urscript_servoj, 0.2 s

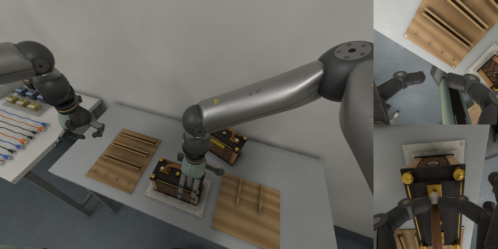R joints 100 6 -117 109 -62 2 26, 409 9 154, 0 0 -100, -97 25 0, 7, tips 0 -15 129, 23 77 145, 0 10 130, -23 78 145. L joints 116 64 -122 106 -79 8 -125, 485 402 252, 0 0 -100, 27 -96 0, 25, tips 0 22 129, 23 -98 133, 0 -21 131, -23 -103 129. Torso joints 859. Base. Camera 135 10 759, 66 6 -75, 9 -100 0
servoj([1.7505, 0.1019, -2.0470, 1.8993, -1.0813, 0.0287, 0.4468]) # right
rq_move(241) # right
set_thumb([0.000, -0.015, 0.129]) # right
set_index([0.023, 0.077, 0.145]) # right
set_middle([0.000, 0.010, 0.130]) # right
set_ring([-0.023, 0.078, 0.145]) # right
servoj([2.0265, 1.1210, -2.1245, 1.8509, -1.3816, 0.1424, -2.1823]) # left
rq_move(203) # left
set_thumb([0.000, 0.022, 0.129]) # left
set_index([0.023, -0.098, 0.133]) # left
set_middle([0.000, -0.021, 0.131]) # left
set_ring([-0.023, -0.103, 0.129]) # left
set_torso([0.859])
set_base([0.000, 0.000, 0.0000])

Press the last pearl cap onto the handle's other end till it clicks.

servoj([1.7512, 0.0999, -2.0461, 1.8998, -1.0848, 0.0276, 0.4558]) # right
rq_move(255) # right
set_thumb([0.000, -0.008, 0.125]) # right
set_index([0.023, 0.078, 0.145]) # right
set_middle([0.000, -0.002, 0.124]) # right
servoj([2.0266, 1.1221, -2.1247, 1.8508, -1.3815, 0.1423, -2.1834]) # left
set_index([0.023, -0.102, 0.129]) # left
set_ring([-0.023, -0.102, 0.129]) # left
set_base([0.000, 0.000, -0.0003])
